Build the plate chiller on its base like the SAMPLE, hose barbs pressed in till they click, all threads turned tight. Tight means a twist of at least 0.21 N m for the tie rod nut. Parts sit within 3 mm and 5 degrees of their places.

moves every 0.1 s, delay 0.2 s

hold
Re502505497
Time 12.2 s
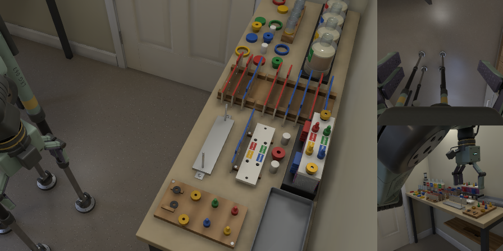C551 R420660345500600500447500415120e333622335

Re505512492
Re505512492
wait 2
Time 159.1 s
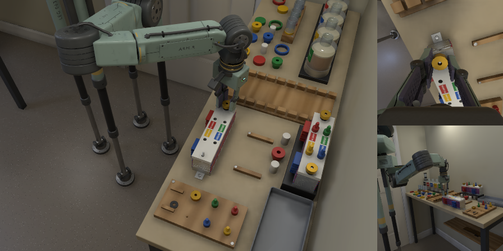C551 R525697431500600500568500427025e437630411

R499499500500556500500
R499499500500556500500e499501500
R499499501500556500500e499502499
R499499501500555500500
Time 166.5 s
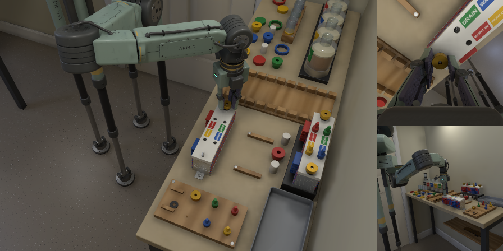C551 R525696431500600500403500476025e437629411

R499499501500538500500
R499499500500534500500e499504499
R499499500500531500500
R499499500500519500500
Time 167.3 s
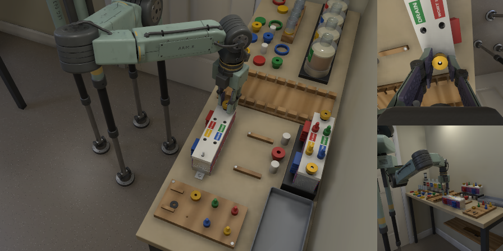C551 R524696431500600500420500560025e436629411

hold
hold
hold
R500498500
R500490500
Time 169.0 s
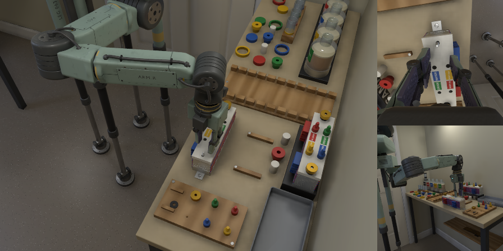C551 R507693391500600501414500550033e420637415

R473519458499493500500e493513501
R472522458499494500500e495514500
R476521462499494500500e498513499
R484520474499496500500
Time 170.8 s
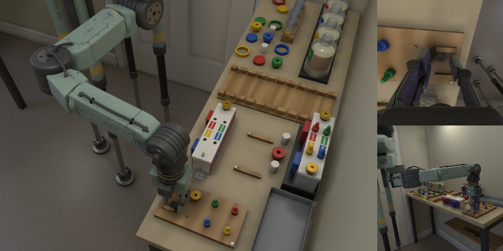C551 R487709360500600500406500533033e416650415

R500508501
R499503500
R499502500
R499502500500500501467
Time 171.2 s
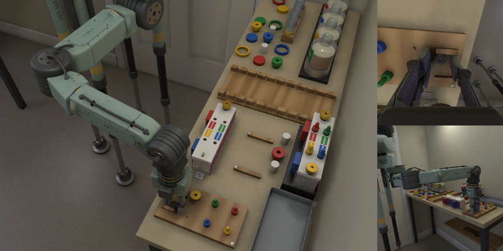C551 R487712360501600500406501533033e416651415

hold
hold
R499502500
hold
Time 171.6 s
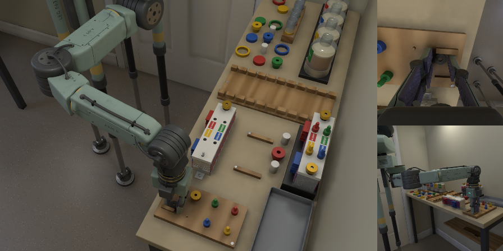C551 R487712360500600500405500533023e416651415

hold
R499500500
R500491500
R501479502
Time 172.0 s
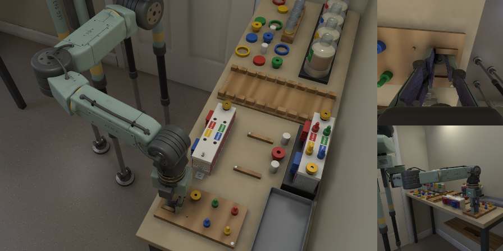C551 R487712360500600500405500533020e416651415

R506468508e501481502
R510463517e501477503
R517464526e503479502
R521472532e504484501
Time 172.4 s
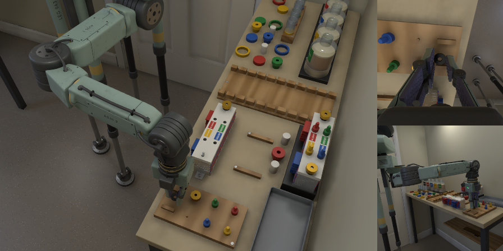C551 R489702362500600500406500533020e416647416

R525481537e505488500
R526489540e505492499
R523498537e506495498
R519504531e505498498
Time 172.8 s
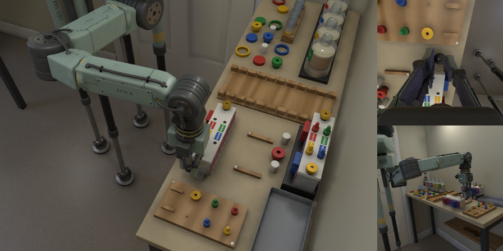C551 R498691377500600499405500533020e417639416

R513508520
R508509510
R503508503
R500506501
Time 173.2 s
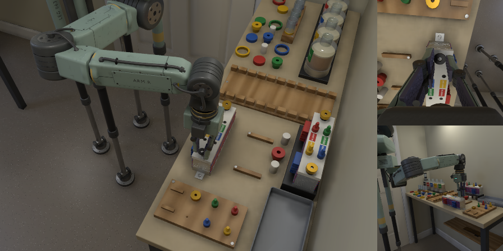C551 R506693388499600500405500533020e420638415

R499505500
R500504500
R500502500
hold
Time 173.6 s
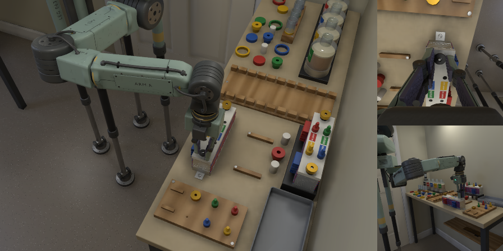C551 R506695389500600500405500533020e420639415

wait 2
R500503499
R500505499
R500506500
R499505500500500499500
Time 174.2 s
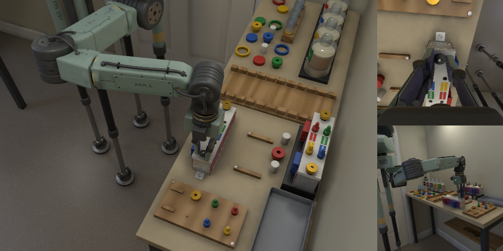C551 R506696389500600500405500533020e420640415

hold
R500502499500500500511
hold
hold
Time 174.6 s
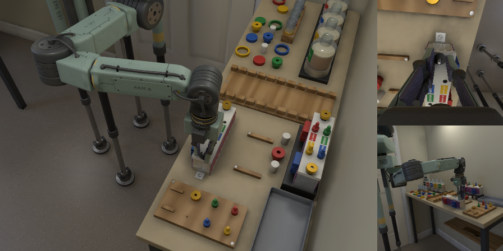C551 R506698389501600500405501533020e419641415

hold
R499499500500500500508
R500492500
R500485500500498500500
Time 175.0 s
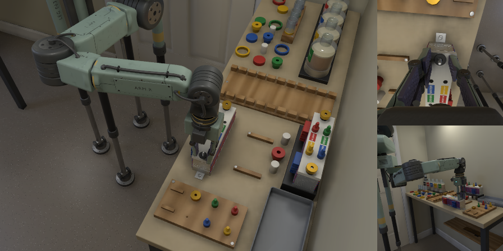C551 R506698389500600500405500533031e420641415

R500487498500491500500
R500494495500485500500e501497500
R500499491500482500500
R499500488500481500500
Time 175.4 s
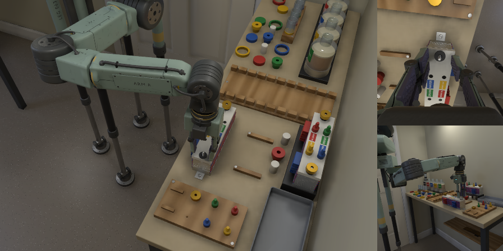C551 R506693388500600500404500527038e420640415

R499501487500481500500
R500502486500481500500
R500502486499481500500
R499503486499482500500
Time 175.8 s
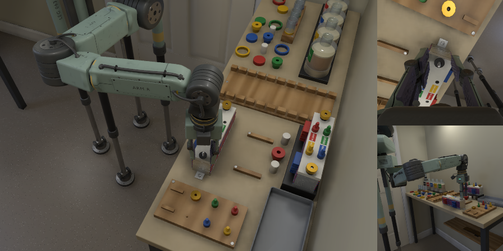C551 R506693383500600500400500499038e421641414

R498504486500482500500e503503498
R497505486500481500500e504501498
R497505487499481500500
R496506488499481500500
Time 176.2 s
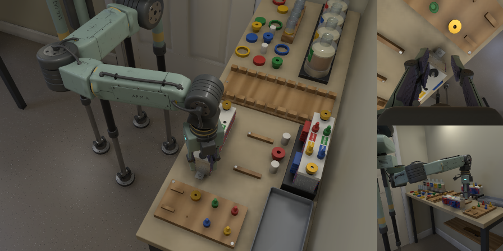C551 R505695377500600500404500471038e423644413

R496507489500482500500
R496507490500482500500
R497507490500481500500
R497507490500481500500e502502499
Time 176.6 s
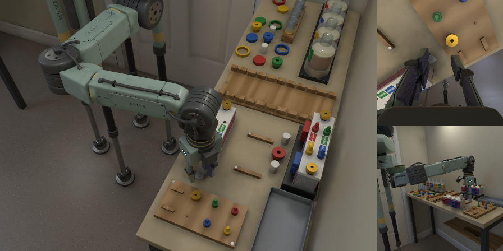C551 R503697372500600500417500445038e423647412

R497508490500481500500
R497508491499481500500
R498507492499481500500
R499507493500483500500
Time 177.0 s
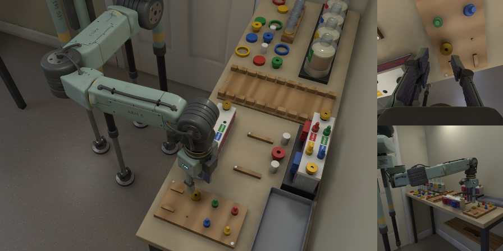C551 R502700367500600501436501423038e424649412

R499510496500487500500
R499511498500492500500
R499508500
hold
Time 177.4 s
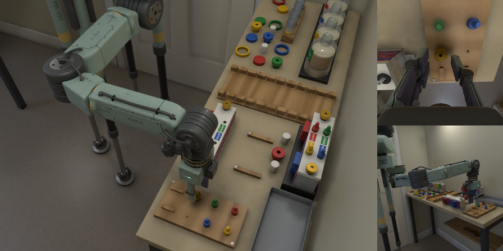C551 R501704365500600500458500409038e424652411

R500500500
hold
R500501500
R500506500
R500511500
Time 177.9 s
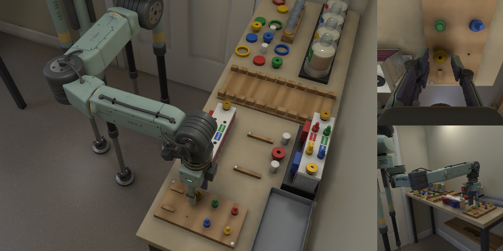C551 R501706364500600500460501408038e424653411

R500512499e498502501
R500510499499499500500
R500506500
R500503500500500500500
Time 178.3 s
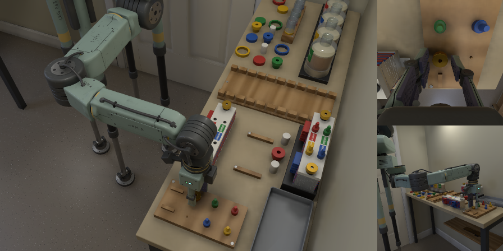C551 R501710364500600501460501408038e424654411

hold
hold
R500500500500500500462
hold
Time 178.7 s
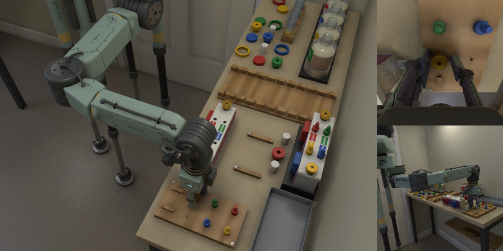C551 R501712364500600500461500408038e424655411

hold
hold
hold
hold
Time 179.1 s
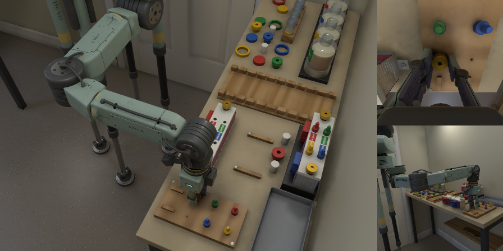C551 R501712364500600500461500408026e424655411

hold
hold
R500498501
R500490501
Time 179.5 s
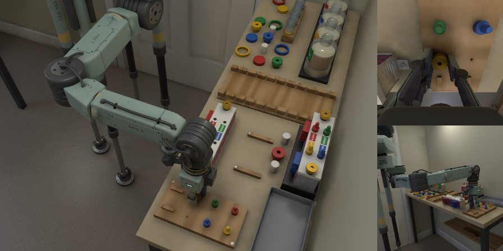C551 R501712364500600500461500408025e424655411

R500479501
R501467504
R503458511e500478502
R505458524e497476504
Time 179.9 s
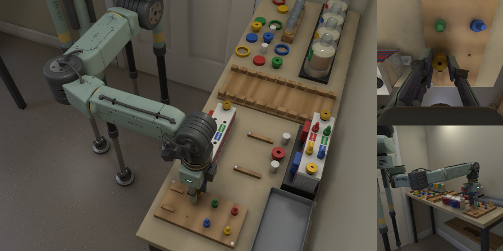C551 R501705365500600500460500408025e424653411

R506466535e495481505
R508482541e495490504
R508497543e494498503
R506508533e494503502
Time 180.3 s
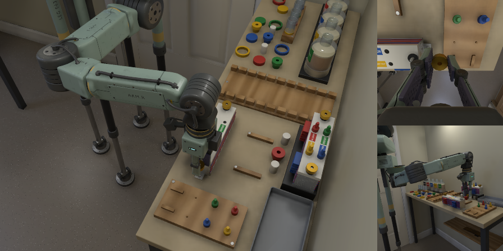C551 R504689376500600499461499408025e422644413

R504512519
R502511508
R501508502
R500506500
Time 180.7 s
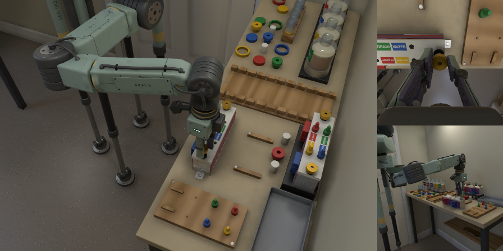C551 R506692388500600500461500408025e420644414

R500505500
hold
R500501500
hold
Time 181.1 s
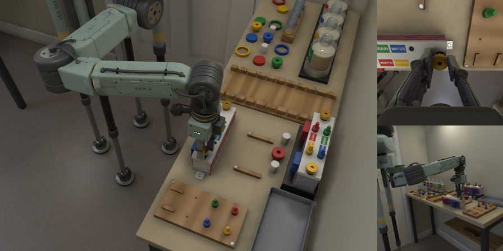C551 R506695389500600500461500408025e420646414

hold
R500502500
R500504501500497500500
R500503501500479500500
R500501500500459500500e501505499
R500500501500450500500
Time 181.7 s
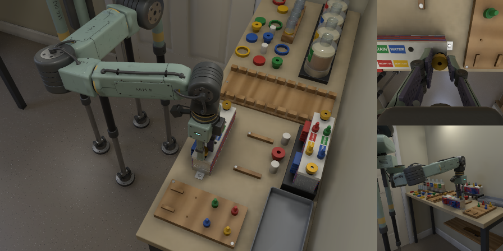C551 R506696389500600500462500407025e420647413

R500500501500450500500e501506499
R500500500500449500500
R499499501500450500500e501506499
R499499500500448500500e500500500
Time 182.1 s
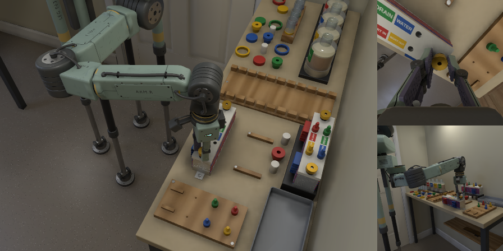C551 R506696389501600500530500405025e420650413

R498499499500448501500e498488502
R499499500499448500500e500493501
R499499501499448500500e500501500
R499499500500447500500
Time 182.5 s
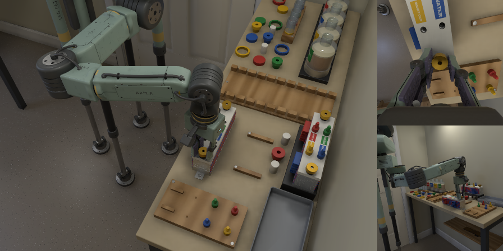C551 R506696388500600501587500451026e420649413

R499499499500449500500e501506499
R500499499499448500500
R499499500499447500500e499504500
R499499500500449500500
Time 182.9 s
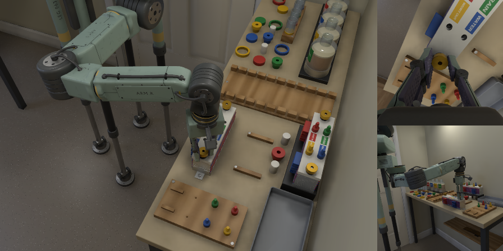C551 R507696389500600501597500525026e421651413

R500500499500452500500
R500501499500469500500
R499502500500492500500e498499501
R499502499500521500500
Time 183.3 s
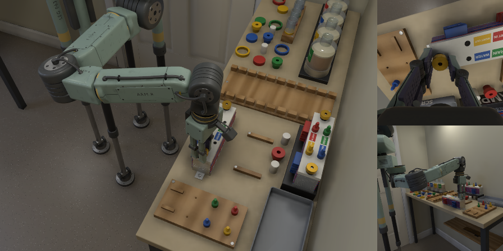C551 R506696389500600500553500585026e421654412

R499501499500544500500e496484503
R499501500500555500500e497474504
R499501500500556500500
R499501500501556500500e497488503
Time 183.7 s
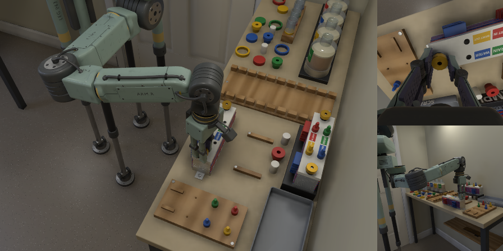C551 R507696389500600500571500571025e421651413

R499501500501556500500
R499501500500557500500e500490502
R499501500500557500500
R499501500501556500500e498489503
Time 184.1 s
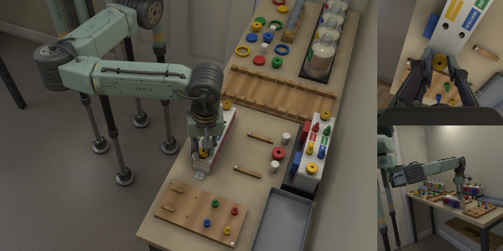C551 R507696389500600500600500495025e420644414

R499501501501555500500
R499501501500556500500e500488503
R499501501500556500500e499494502
R499501501501555500500
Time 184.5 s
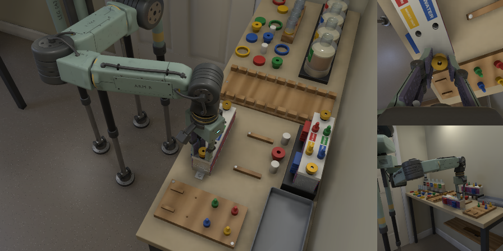C551 R506696388500600500563500422025e420640415

R499501501501556500500e500492502
R500501501500555500500
R500501501501556500500e502487503
R500501501501555500500
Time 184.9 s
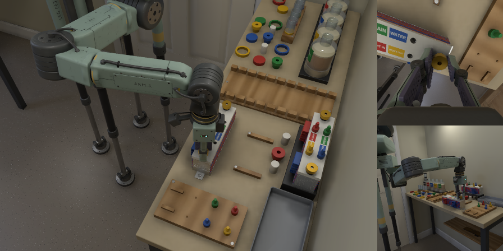C551 R506696388500600500484500401025e420637416

R500501501500555500500e502485504
R500501500500556500500
R500501500501554500500e500501500
R500501500501554500500
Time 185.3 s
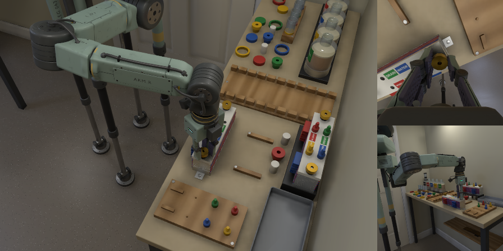C551 R506696389500600500415500447025e420630417

R500501500500555500500e500499500
R500501500500556500500e500499500
R500501500500555500500e500506498
R500501500500554500500
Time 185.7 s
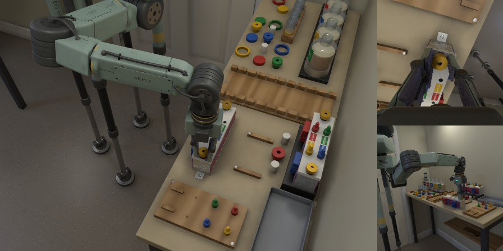C551 R506696389500600500404500526025e421629418

R500501499500551500500
R500501499500532500500
hold
R500501499500502500500
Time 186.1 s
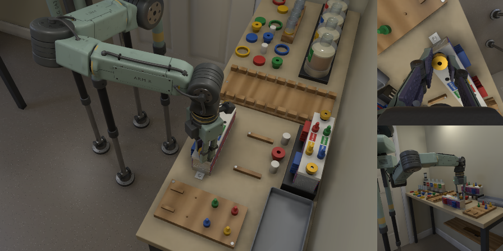C551 R506696389500600500452500588025e421629418

hold
hold
R500500500500500500500
hold
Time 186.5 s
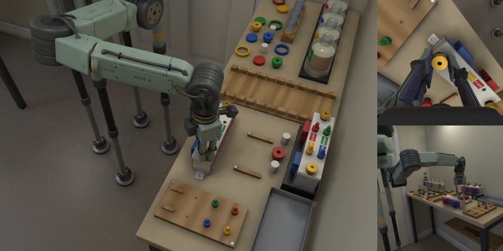C551 R506696389500600500462500593025e421629418

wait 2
R500500500500476500510
R500501500500453500500e498513496
R500501500500445500500
R500500500500445500500e498512497
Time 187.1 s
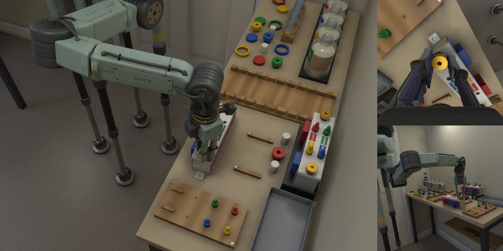C551 R506696389500600500441500581027e421630417

R500500500500445500500
R500500499499445500500
R500500500500445500500e500513497
R500500500500446500500
